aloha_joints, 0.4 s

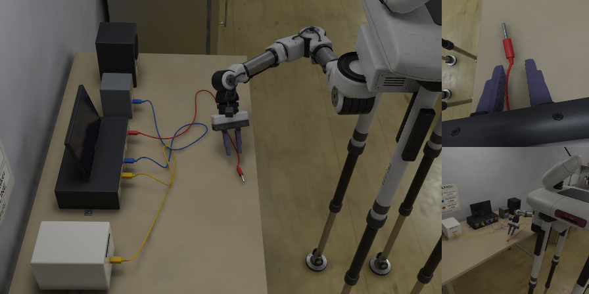R joints 86 80 -98 125 -67 74 -71, 566 -18 57, -15 60 -79, 97 25 0, 25. Torso joints 670. Base. Camera 689 1177 1304, -5 -70 -72, -100 2 4
[1.503, 1.405, -1.703, 2.174, -1.164, 1.299, -1.233, 0.23, 0.670, 0.000, 0.000, 0.000]

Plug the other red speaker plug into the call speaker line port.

[1.531, 1.394, -1.739, 2.209, -1.194, 1.280, -1.228, 0.23, 0.670, 0.000, 0.000, 0.000]
